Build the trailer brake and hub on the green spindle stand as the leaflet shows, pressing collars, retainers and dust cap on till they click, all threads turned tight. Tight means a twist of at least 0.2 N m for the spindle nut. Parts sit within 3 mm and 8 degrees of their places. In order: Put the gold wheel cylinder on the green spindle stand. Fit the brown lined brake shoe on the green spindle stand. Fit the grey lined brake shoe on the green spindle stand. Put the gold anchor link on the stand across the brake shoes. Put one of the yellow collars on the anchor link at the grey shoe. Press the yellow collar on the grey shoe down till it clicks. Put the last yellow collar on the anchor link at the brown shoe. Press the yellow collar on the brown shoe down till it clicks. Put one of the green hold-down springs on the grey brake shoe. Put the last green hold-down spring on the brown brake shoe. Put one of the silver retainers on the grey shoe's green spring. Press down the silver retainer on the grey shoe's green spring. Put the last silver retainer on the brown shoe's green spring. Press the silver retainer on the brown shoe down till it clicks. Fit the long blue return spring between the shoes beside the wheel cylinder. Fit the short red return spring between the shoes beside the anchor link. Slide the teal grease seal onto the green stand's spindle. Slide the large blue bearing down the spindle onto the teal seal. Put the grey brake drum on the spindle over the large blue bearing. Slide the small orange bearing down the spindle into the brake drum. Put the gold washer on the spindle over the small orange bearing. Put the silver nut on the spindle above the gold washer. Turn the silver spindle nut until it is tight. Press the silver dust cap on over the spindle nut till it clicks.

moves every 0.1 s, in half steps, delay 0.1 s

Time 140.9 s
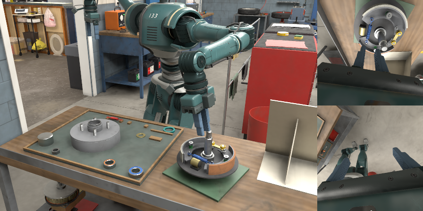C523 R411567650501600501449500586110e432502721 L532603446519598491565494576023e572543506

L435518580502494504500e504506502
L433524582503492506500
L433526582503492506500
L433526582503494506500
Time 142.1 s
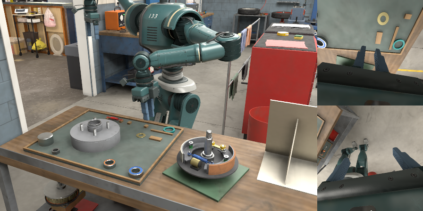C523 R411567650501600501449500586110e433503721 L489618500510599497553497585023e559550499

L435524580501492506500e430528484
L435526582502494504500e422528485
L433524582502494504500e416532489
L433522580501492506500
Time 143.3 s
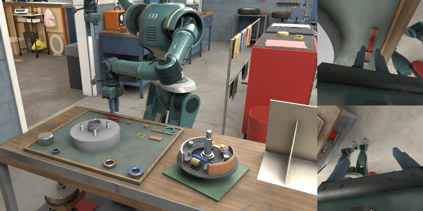C523 R411567650501600501449500586110e433503721 L450634549501600500540500592023e508572502

hold
hold
hold
L502516498
L502534498500502500500
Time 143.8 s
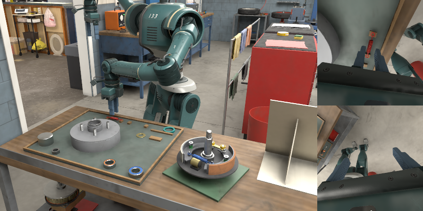C523 R411567650501600501449500586110e433503721 L449635549500600500540500591023e507573502

L502534498
L500524500
L500514500
hold
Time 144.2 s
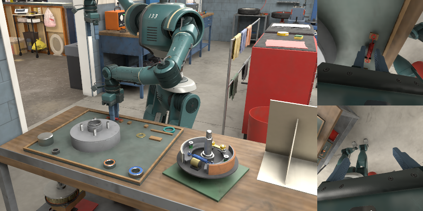C523 R411567650501600501449500586110e433503721 L449642549500600500541500591023e508575503

hold
hold
L500498500500500500476
hold
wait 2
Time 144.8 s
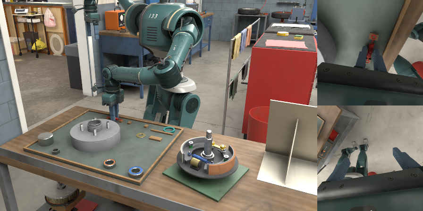C523 R411567650501600501449500586110e433503721 L449642549500600500541500591011e508576503

hold
hold
L500486498
L502458498
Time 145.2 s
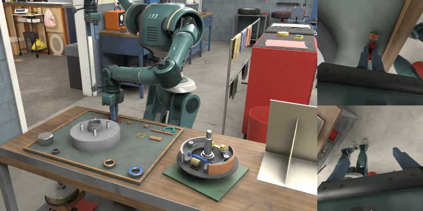C523 R411567650501600501449500586110e433503721 L449642549500600500541500591010e508576503

L517440486
L540438465500502500500
L558448447500506500500e577452467
L569462436500508500500
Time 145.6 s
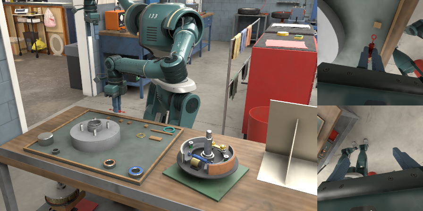C523 R411567650501600500449500586110e433503721 L455629544499600500542500591010e513570499

L575472433498506500500
L575476433498506500500
L575476433500506500500
L575476433500506498500
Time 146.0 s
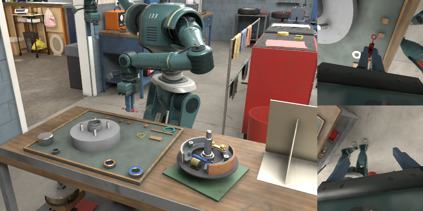C523 R411567650501600500449500586110e433503721 L471623529499600499547501588010e536560495

L575476433500506500500
L575474431498506500500
L575474431498506500500
L575474433500508500500
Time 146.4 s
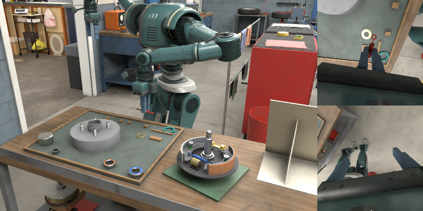C523 R411567650501600500449500586110e433503721 L488617514498600499551502586010e559550499

L575476433500508500500
L575476433498506500500
L575474431498506498500e560474546
L575474433500506498500e551480545
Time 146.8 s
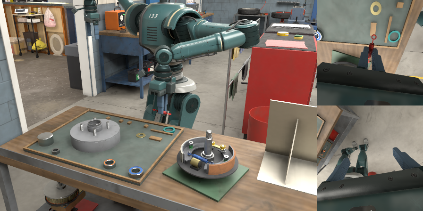C523 R411567650501600500449500586110e433503721 L505612499498600498555503583010e577541509

L575476433500506500500e545482543
L575476433500508500500e537486538
L575474433498508500500
L575476433498506500500
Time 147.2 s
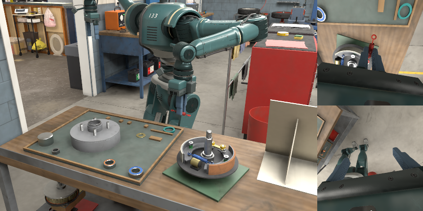C523 R411567650501600500449500586110e432502721 L521606484497600498560503580010e587537519

L575476433500506500500
L575478433500508498500
L571496436498508498500e505502506
L564526440498506500500e500510498
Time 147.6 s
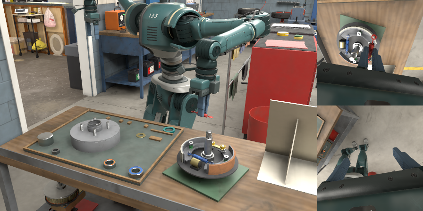C523 R411567650501600500449500586110e432502721 L537601469497600498564503577010e590535524

L547558456e493512489
L524582477e488510483
L507582493e486508481
L502566498e488508485
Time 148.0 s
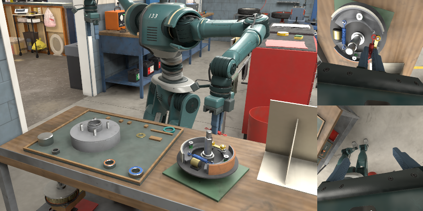C523 R411567650501600500449500586110e433503721 L546615461497600498565504576010e589537522

L500542500
hold
L500502502500502500500
hold
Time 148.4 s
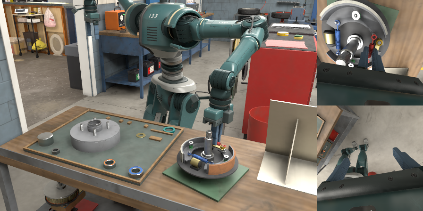C523 R411567650501600501449500586110e433503721 L546623461497600497565504576010e587538519

hold
L500508500500498498500
L500514500
L500516500
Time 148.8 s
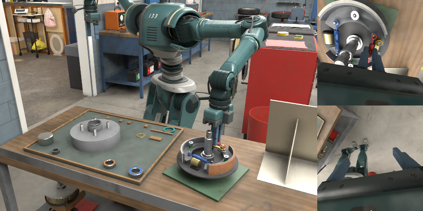C523 R411567650501600501449500586110e433503721 L546624461498600497565504576010e587538519

L500514500
L500514500
L500514500
hold
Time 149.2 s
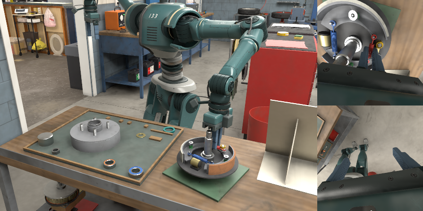C523 R411567650501600501449500586110e433503721 L546627461498600497565504576010e586539518

L500502500
hold
hold
L500502500500500500513
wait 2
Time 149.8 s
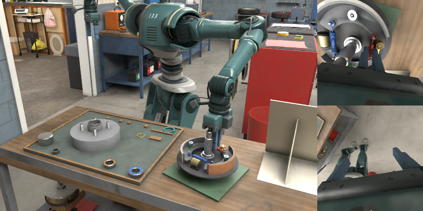C523 R411567650501600501449500586110e433503721 L546628461498600497565504576011e586539518

hold
L500486500
L500458500
L500430500
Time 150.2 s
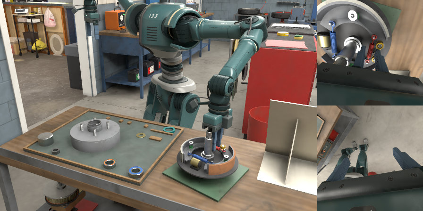C523 R411567650501600501449500586110e433503721 L546627461498600497565504576023e586539518

L500410500e519492522
L497402506500500500539e516494520
L490404517e517492522
L481430530500484500500
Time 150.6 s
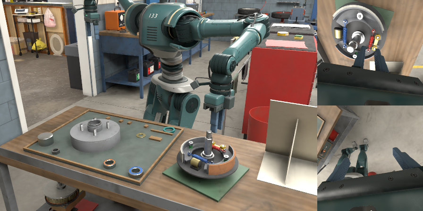C523 R411567650501600501449500586110e432502721 L546608461498600497565504576025e590536523

L473470543502460500500
L466510558502444500500
L461536569502440500500
L458548575502440500500e502500504
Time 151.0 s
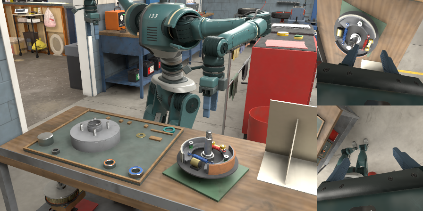C523 R411567650501600501449500586110e433503721 L540600471499600497544503590061e592534526

L454550578502438500500
L452552576500438502500
L454552578500440502500
L456552577502438502500
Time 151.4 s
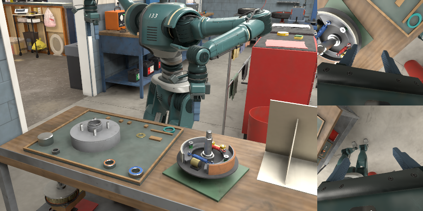C523 R411567650501600501449500586110e432502721 L531611488500600498499502600062e592533526

L456552577502438502500
L454552578502438502500e476522466
L454550578500438502500
L454550576500440500500
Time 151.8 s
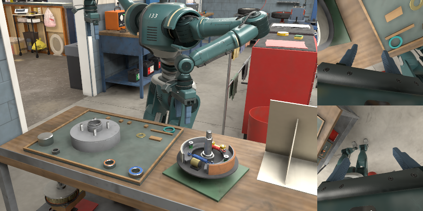C523 R411568650501600501449500586110e432502721 L521623505500600499454501589062e588536520

L456550573502442500500
L465546560502450502500
L476540541500466502500
L488528521500482500500
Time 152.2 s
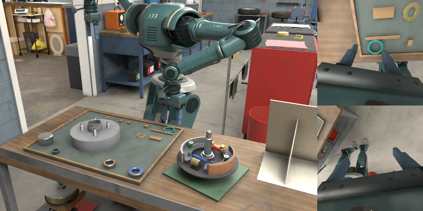C523 R411567650501600501449500586110e433502721 L512633521500600500422500563062e577542510

L497512506
L500502500
hold
hold
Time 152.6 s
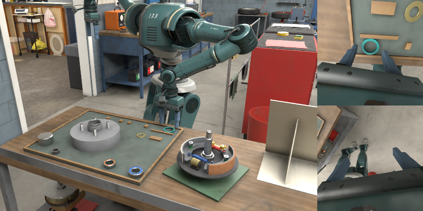C523 R411567650501600501449500586110e433502721 L510637524500600500417500556062e574545507

L500506500500488502500
L500512500500478502500
L500516500500478500500
L500518500500482500500
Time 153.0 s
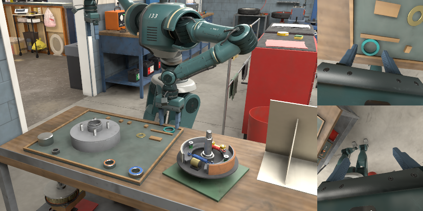C523 R411567650501600501449500586110e433502721 L510639524500600500412500547062e573545507

L500520500500490500500
L498518500
L500510500
hold
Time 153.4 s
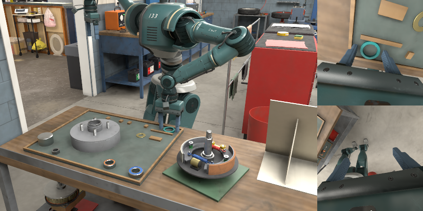C523 R411567650501600501449500586110e433502721 L510643524500600500409500542062e571547505

hold
L500500500
L500500500500500500460
L500500500500500500460
L500500500500500500460
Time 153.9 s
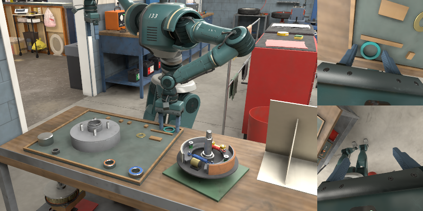C523 R411567650501600501449500586110e433502721 L510643524500600500409500542058e571547505

L500500500500500500460
L500496498500500500490
L505478487500498500490
L511456473500498500490
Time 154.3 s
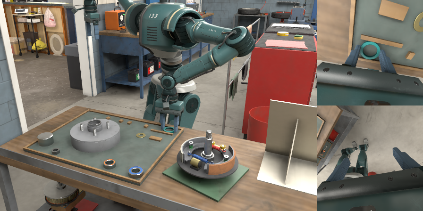C523 R411567650501600501449500586110e433502721 L510643523500600500409500542048e571546505

L520448441
L530448424
L535450416500498500500e551478545
L535450416500496500500
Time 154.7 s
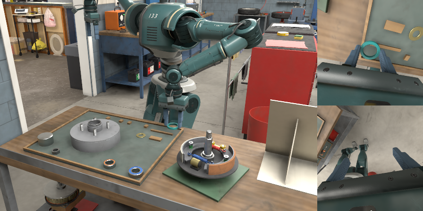C523 R411567650501600501449500586110e433502721 L515632512500600500409500541048e580540512

L535450416
L534450414500498500500
L534450414
L536450413
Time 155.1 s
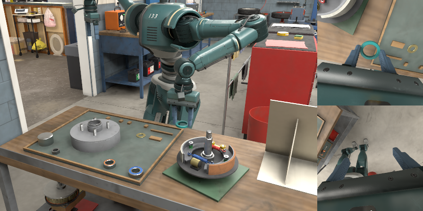C523 R411567650501600500449500586110e433503721 L522621494499600500408499539048e587537519

L535450416500498500500e502504502
L535450416e498510496
L535450416498498498500e493510491
L535450416498498498500
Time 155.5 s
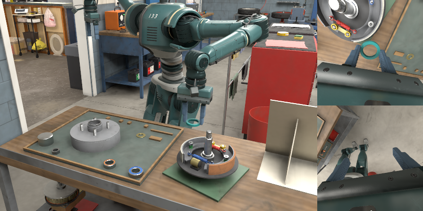C523 R411568650501600500449500586110e433503721 L530610475499600501407499538048e588538520

L533454416500498500500
L531462422500498500500
L522494447
L511524473
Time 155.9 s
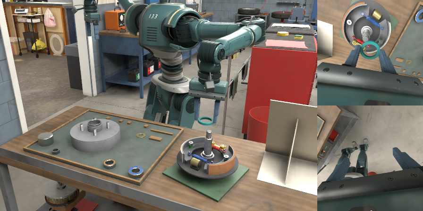C523 R411567650501600500449500586110e433503721 L537600456499600501407499536048e584539516

L505524489
hold
hold
hold
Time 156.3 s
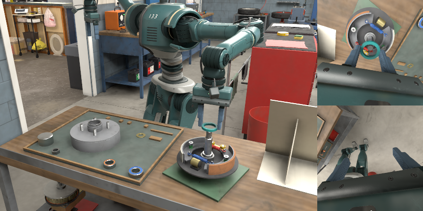C523 R411567650501600501449500586110e433503721 L539603452499600500407499536048e582540514

hold
hold
L498502502
hold
hold
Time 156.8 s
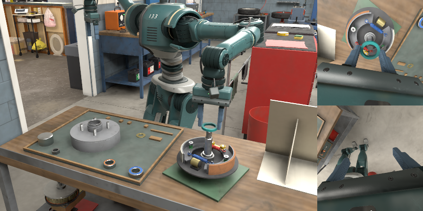C523 R411567650501600501449500586110e433503721 L539603453499600500407499536048e582540514

hold
L500510498500498498500
L500522498
L500538498500498500500
L500550498
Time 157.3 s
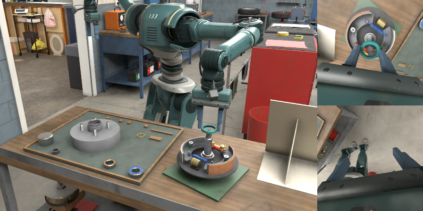C523 R411567650501600501449500586110e433503721 L539606453500600500407500536048e582540513

L500556500
L500558500
L500556500
L500552500
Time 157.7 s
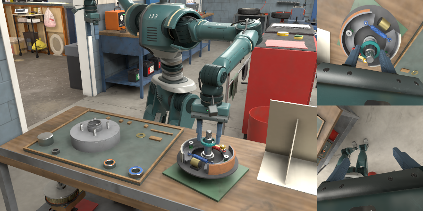C523 R411567650501600501449500586110e433503721 L539618452500600500406500535048e580541512

L500540500
L502526500
L500520500
L500522500
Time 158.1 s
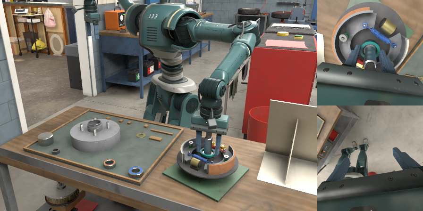C523 R411567650501600500449500586110e433503721 L539627452500600500406500535048e578542510

L500520500
hold
hold
L500508500
L500502500502500498514
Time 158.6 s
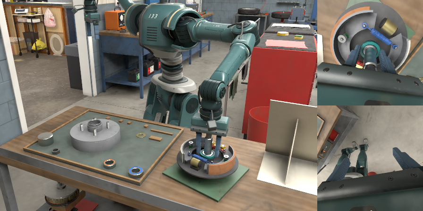C523 R411568651501600500449500586110e433503721 L539628452499600500406500535048e577542509

hold
L500500500500500500500
hold
L500496500
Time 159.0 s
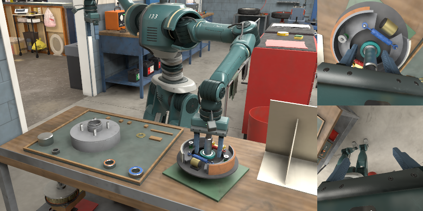C523 R411567650501600500449500586110e433503721 L539628452500600500406500535062e577542509

L500472500
L498440500e517498512
L494416501
L490408499500502500497
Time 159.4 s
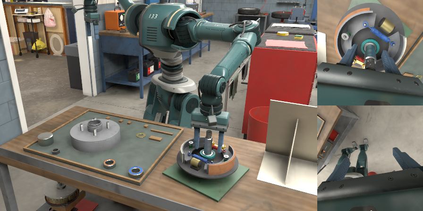C523 R411567650501600501449500586110e433503721 L539621452500600500406500535062e579542511

L478426499502518498500
L464450498502534498500
L458476499504548498500
L460494499504558496500
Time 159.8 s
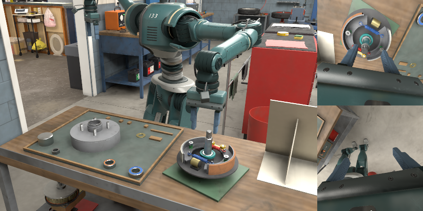C523 R411567651501600501449500586110e433502721 L534605452501600500412500547059e579541511

L457504497504562496500
L451510495504562496500
L447514496504562496500
L447516496502562496500
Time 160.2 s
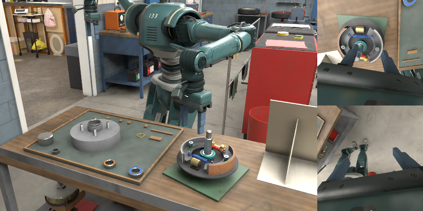C523 R411567650501600501449500586110e433502721 L524605452504600502442501581059e572544506

L447516496502562496500
L447516496504562496500
L445516496502562496500
L445516494500562496500
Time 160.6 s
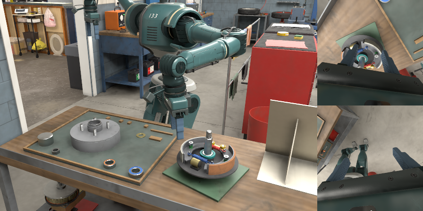C523 R411567650501600501449500586110e433502721 L512609451508600501486500599059e563547501

L447516494498562496500
L447516494498562496500
L445516494498562496500e460506486
L445516494498562496500
